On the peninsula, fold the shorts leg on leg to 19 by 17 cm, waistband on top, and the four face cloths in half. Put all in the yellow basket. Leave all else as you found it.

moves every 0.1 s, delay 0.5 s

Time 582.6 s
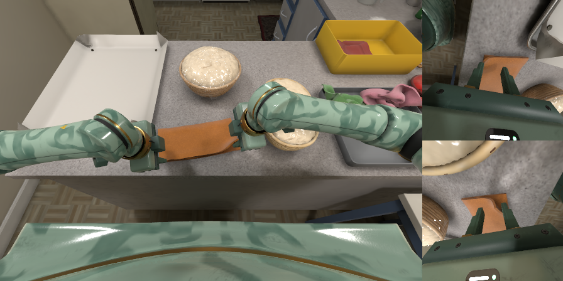C560 R521614322482595525517528406041e603569295 L468614310514594530483472594042e389570280 E500560

hold
R503513497501500499500 L500513498501500502500e504511497
R505525496503501498500 L499525496502500504500e507519495
R505527496504502497500 L500528496503500506500
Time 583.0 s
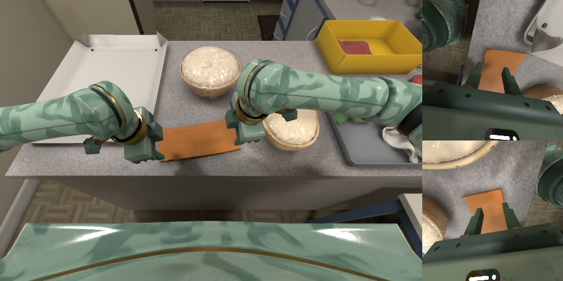C560 R521606320491598517517518403041e598560303 L469607309514597520482483597042e391563286 E500560

R503522497504501497500 L500523497503499505500
R502517498 L499517499502499503500
R501514499501500500500e500513492 L499513499501500501500
R500510500 L500510499
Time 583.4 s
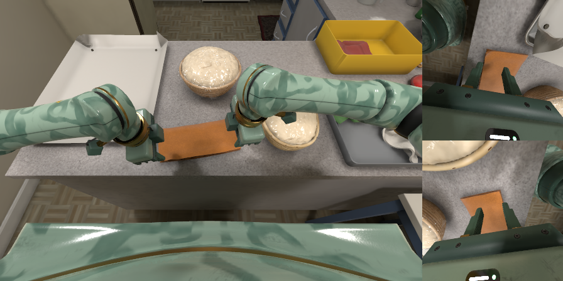C560 R522610319493598518517519403041e598561303 L469610309512597521482482597042e391564286 E500560

R500507500 L500507499
L500503500
hold
hold
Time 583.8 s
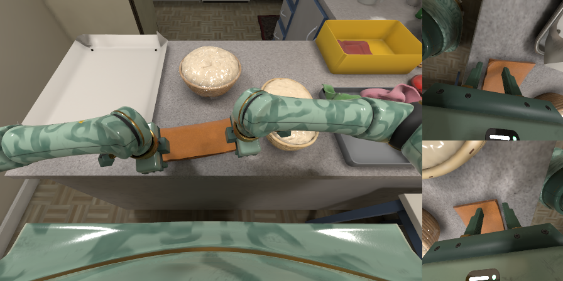C560 R523618318496597522517522404041e597567300 L468619308506597524483478596042e394571284 E500560

R500500500
R500501500
R500502500
R500502500
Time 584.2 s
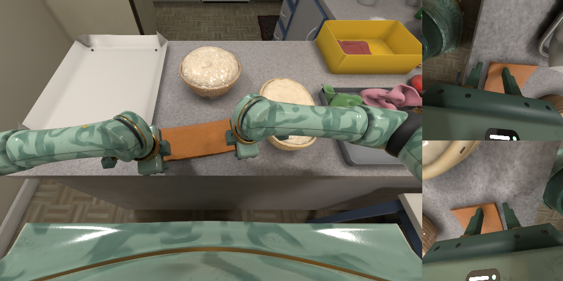C560 R523621319496597522517523404041e597570298 L469621308506597524483478596042e394572283 E500560

R500502500501500500494 L500501500501500500494
R500502501 L499501501502500500500
R499502502502500500494 L499501502502500500489
R499501503503500500500 L499501502502500501500
R499501503503500501490 L500501503503500501494
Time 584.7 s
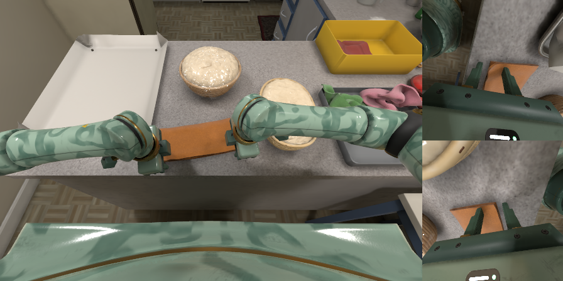C560 R523622319496597522517523404041e597570298 L469621308506597524483478596042e394572283 E500560

R499501504502500501490 L499501504
R500499504502501501496 L499500504503500500490
R499500504503500501500 L499500505503500500490
R499500503503500500493 L500499504503500500497
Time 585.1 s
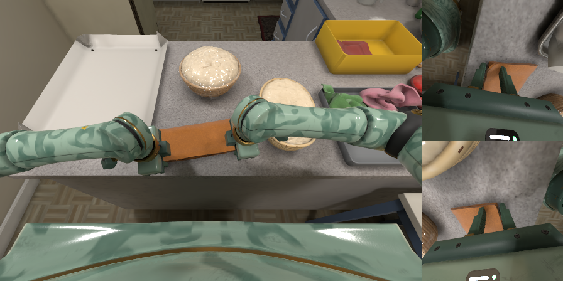C560 R523622319496597524517525405030e597571298 L468621309506597525483476596030e394573283 E500560

R499500503503500500500 L500499503
R499500503502500500496 L499500503502500501494
R500501503502500501500 L499501504503500501500
R500501503502500501500 L500501503503500500500
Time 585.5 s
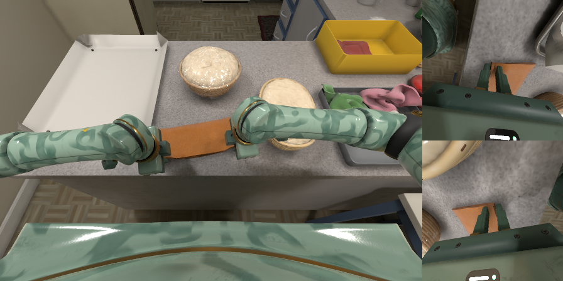C560 R523622320495596527516528405017e597571297 L468622310505595529483472595014e394573283 E500560

R500501502502500500500 L500500502502500500500
R500501502502500500500
R500501501 L500501501501500500490
hold
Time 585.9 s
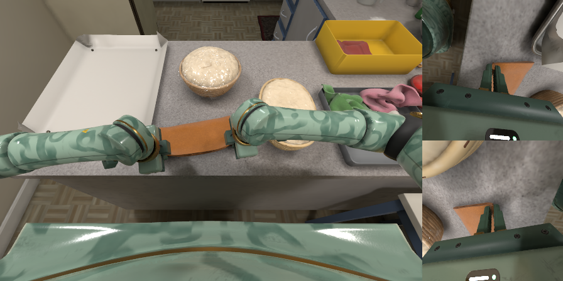C560 R522622322494595531516532406007e597572297 L468621312505595532484469594006e394573283 E500560

hold
hold
hold
R499494502499500499500 L500495502498500500500
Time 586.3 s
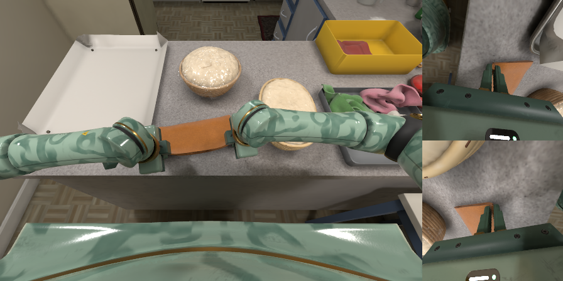C560 R522622322494594534516534407007e598572297 L468621312505594535484466593004e394573282 E500560

R498486505497500499500 L499488505497500500500
R498481507496500499500 L499483508496500500500
R499479508497500499500 L499480509496500500500
R499478508497500499500 L500478509497500500500
R499477508497500499500 L500478510497501500500
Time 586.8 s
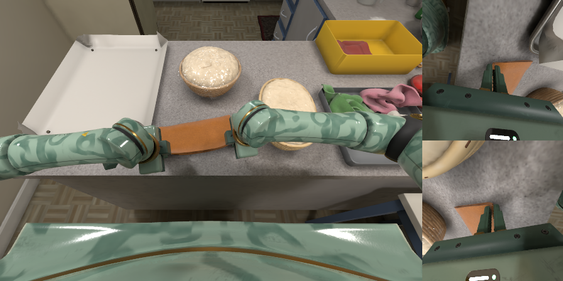C560 R522621323494594534516534407007e598572297 L468621312505593536484466592004e394574282 E500560

R500476509498502500500 L500476512498503501500
R501474510500503500500 L500474514500505502500
R502472512501504500500 L501472516501506503500
R502470512501504500500 L502471518501506504500
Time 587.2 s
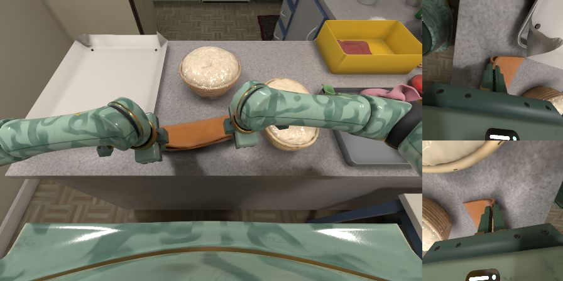C560 R521613325495595530516530406005e596567301 L467613316505595530484471594003e394569286 E500560

R503469513501504500500 L503470519501506504500
R503469513501504500500 L503469519501506504500
R504469513502505500500 L504469518501506503500
R505469512502504500500e499479504 L505469518502506503500
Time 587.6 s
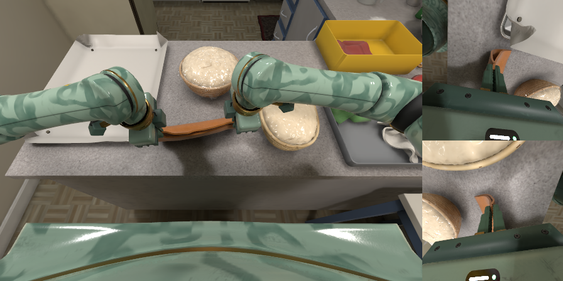C560 R522603329496596528514528405005e595559304 L467603321504596529489472595003e394562290 E500560

R506470512502503500500e502483502 L506470517503505502500
R508471513503501500500 L508470516504504501500
R511470513504500500500 L511470516504503500500e512487510
R514470512505500500500 L514470515504503499500
